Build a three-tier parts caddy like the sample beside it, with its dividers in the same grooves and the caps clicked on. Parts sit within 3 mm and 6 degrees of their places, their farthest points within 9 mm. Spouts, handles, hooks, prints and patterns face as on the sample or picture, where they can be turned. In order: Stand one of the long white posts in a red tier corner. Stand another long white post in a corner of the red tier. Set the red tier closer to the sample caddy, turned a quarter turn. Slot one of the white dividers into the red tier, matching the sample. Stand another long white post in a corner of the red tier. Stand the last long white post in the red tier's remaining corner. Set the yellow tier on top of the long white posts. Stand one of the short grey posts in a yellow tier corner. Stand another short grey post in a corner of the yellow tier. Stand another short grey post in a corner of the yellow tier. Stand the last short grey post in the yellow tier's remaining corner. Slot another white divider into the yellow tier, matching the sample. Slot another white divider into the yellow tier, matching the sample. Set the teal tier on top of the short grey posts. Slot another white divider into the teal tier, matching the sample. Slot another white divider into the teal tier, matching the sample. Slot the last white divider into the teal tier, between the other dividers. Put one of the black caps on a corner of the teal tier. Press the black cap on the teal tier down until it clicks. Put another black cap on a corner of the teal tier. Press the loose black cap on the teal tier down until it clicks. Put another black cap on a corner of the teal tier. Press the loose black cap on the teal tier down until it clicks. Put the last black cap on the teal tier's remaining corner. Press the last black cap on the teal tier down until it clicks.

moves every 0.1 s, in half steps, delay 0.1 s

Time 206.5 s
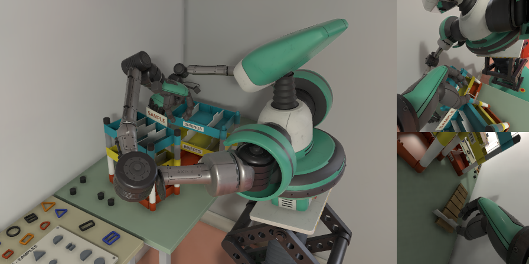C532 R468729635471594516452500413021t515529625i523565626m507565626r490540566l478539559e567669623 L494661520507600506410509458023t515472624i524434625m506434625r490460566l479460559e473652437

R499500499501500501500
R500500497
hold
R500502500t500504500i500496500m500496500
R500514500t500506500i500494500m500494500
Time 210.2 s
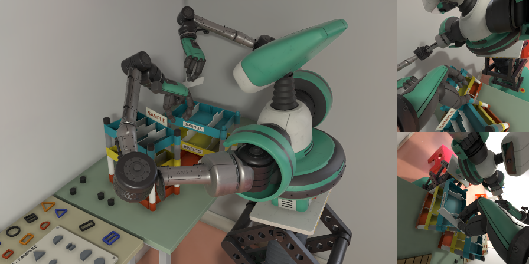C532 R502662595474594479565502424000t515539624i523553626m506553625r489543556l478542551e572645625 L494660520507600506410509458023t515472624i524434625m506434625r490460566l479460559e473652437

R541516410499460499500
R535534420499464499500
R528548436499468499500e490514499
R517548461499478499500e494514500
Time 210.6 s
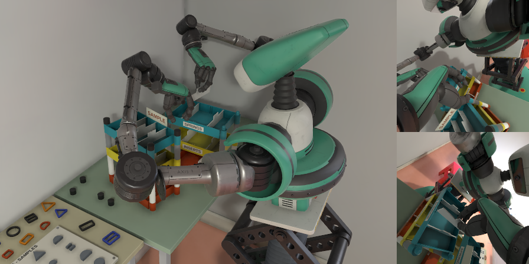C532 R511665577480594473583502445000t515539624i523553626m506553625r489543556l478542551e570647624 L494661520507600506410509458023t515472624i524434625m506434625r490460566l479460559e473652437

R508540483499488499500e499512501
R503524494
hold
hold
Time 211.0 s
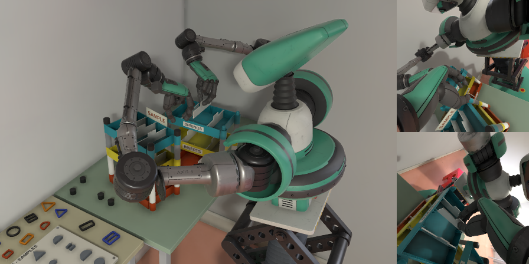C532 R513673572484594471589501454000t515539624i523553626m506553625r489543556l478542551e569649624 L494661520507600506410509458023t515472624i524434625m506434625r490460566l479460559e473652437

hold
R500504503500498494500
R500510503497496489500
R500512503
R500510500
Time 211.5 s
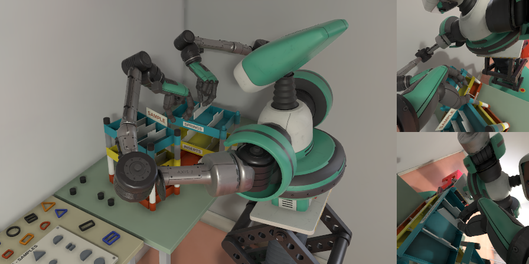C532 R514675572489595470589496455000t515539624i523553626m506553625r489543556l478542551e568650624 L494661520507600506410509458023t515472624i524434625m506434625r490460566l479460559e473652437

R500514500
R501520499
R501526499
R500530500
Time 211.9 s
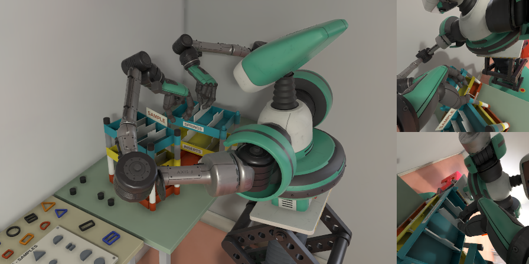C532 R514678572489595469589496456000t515539624i523553626m506553625r489543556l478542551e568651624 L494661520507600506410509458023t515472624i524434625m506434625r490460566l479460559e473652437

R500528500
R500520500
R500510500
hold
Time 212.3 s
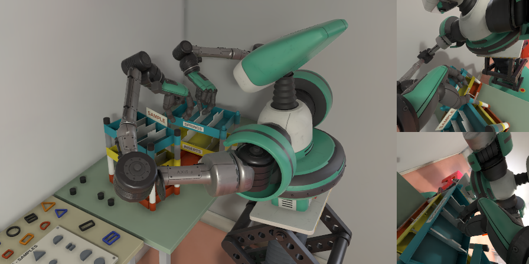C532 R513683572489595469589496455000t515539624i523553626m506553625r489543556l478542551e569654625 L494661520507600506410509458023t515472624i524434625m506434625r490460566l479460559e473652437

hold
Rt500505499i500497499m500497499
R500498500t500501500i500499500m500499500
Rt500499500i500501500m500501500
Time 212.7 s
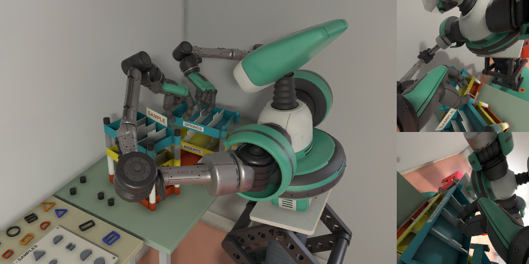C532 R513683572489595469589496455000t514538624i524553626m506553626r489543556l478542551e569654625 L494661520507600506410509458023t515472624i524434625m506434625r490460566l479460559e473652437

R500498500t500499500i500502500m500502500
R500498500t500498500i500503500m500503500
R500494500t500497500i500503500m500503500
R501484499t500494500i500508500m500507500r500500503l501498502
